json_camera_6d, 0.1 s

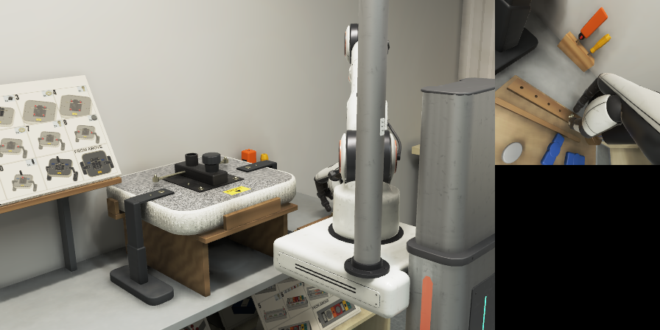R 293 150 2005, 16 90 41, -60 -24 77, 5, tips 21 47 177, 22 85 178, 9 62 106, -14 57 94, -30 56 85. Base. Camera 748, -3 -96 -27
{"arm": {"position": [0.293, 0.150, 2.005], "rotation": [-0.788, 0.362, -0.498, -0.595, -0.243, 0.766], "gripper": 0.005, "thumb": [0.021, 0.047, 0.177], "index": [0.022, 0.085, 0.178], "middle": [0.009, 0.062, 0.106], "ring": [-0.014, 0.057, 0.094], "little": [-0.030, 0.056, 0.085]}, "base": [0.000, 0.000, 0.000]}

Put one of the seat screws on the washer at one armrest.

{"arm": {"position": [0.294, 0.159, 2.008], "rotation": [-0.788, 0.364, -0.496, -0.595, -0.246, 0.765], "gripper": 0.005, "thumb": [0.021, 0.047, 0.176], "index": [0.022, 0.086, 0.178], "middle": [0.009, 0.062, 0.106], "ring": [-0.015, 0.057, 0.094], "little": [-0.030, 0.056, 0.085]}, "base": [0.000, 0.000, 0.000]}
